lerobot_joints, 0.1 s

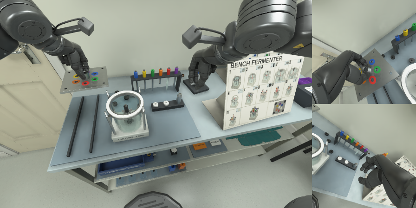R joints 144 59 -109 129 -93 82 -107, 414 -220 1054, 0 0 -100, 100 -9 0, 19, tips 15 30 125, 23 63 125, 6 64 126, -10 40 66, -21 39 60. L joints 105 39 -74 101 67 -91 59, 554 148 1041, 0 0 -100, -100 0 0, 18, tips 17 -31 123, 24 -65 125, 6 -63 124, -10 -43 56, -22 -42 51. Torso joints 217. Base. Head -13 41. Camera 133 -19 1301, 65 -16 -74, -22 -98 3
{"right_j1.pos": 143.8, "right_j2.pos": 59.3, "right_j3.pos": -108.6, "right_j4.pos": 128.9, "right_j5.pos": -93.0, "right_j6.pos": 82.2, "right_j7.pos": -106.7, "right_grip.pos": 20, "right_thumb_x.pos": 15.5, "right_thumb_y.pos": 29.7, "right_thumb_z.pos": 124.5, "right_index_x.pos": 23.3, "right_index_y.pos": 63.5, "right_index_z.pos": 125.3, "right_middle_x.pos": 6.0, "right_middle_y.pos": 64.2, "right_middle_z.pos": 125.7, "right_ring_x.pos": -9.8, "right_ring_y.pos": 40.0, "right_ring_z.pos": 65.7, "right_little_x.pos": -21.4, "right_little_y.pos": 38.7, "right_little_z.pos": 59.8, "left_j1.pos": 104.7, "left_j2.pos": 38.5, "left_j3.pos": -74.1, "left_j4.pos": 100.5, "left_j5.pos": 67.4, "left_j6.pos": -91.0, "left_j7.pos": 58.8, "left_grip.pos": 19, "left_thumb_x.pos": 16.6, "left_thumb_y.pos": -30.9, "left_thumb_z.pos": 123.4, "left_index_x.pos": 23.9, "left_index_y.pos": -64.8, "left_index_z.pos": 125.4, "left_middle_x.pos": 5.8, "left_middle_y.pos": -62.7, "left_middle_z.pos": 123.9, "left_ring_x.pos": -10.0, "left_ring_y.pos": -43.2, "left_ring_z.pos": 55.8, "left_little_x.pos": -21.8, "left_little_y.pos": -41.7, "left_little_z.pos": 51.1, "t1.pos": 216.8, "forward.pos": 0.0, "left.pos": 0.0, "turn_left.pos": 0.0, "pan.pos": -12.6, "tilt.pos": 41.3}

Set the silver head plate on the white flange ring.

{"right_j1.pos": 143.8, "right_j2.pos": 59.3, "right_j3.pos": -108.5, "right_j4.pos": 128.9, "right_j5.pos": -93.1, "right_j6.pos": 82.2, "right_j7.pos": -106.7, "right_grip.pos": 20, "right_thumb_x.pos": 15.4, "right_thumb_y.pos": 29.8, "right_thumb_z.pos": 124.5, "right_index_x.pos": 23.3, "right_index_y.pos": 63.4, "right_index_z.pos": 125.3, "right_middle_x.pos": 6.0, "right_middle_y.pos": 64.2, "right_middle_z.pos": 125.7, "right_ring_x.pos": -9.9, "right_ring_y.pos": 40.2, "right_ring_z.pos": 65.4, "right_little_x.pos": -21.2, "right_little_y.pos": 38.6, "right_little_z.pos": 59.9, "left_j1.pos": 106.0, "left_j2.pos": 34.0, "left_j3.pos": -74.1, "left_j4.pos": 106.2, "left_j5.pos": 68.1, "left_j6.pos": -95.8, "left_j7.pos": 68.0, "left_grip.pos": 3, "left_thumb_x.pos": 18.6, "left_thumb_y.pos": -59.9, "left_thumb_z.pos": 111.4, "left_index_x.pos": 21.2, "left_index_y.pos": -46.7, "left_index_z.pos": 118.5, "left_middle_x.pos": 5.4, "left_middle_y.pos": -51.0, "left_middle_z.pos": 118.1, "left_ring_x.pos": -10.2, "left_ring_y.pos": -43.5, "left_ring_z.pos": 55.6, "left_little_x.pos": -21.1, "left_little_y.pos": -40.9, "left_little_z.pos": 51.9, "t1.pos": 216.7, "forward.pos": 0.0, "left.pos": 0.0, "turn_left.pos": 0.0, "pan.pos": -12.5, "tilt.pos": 41.3}
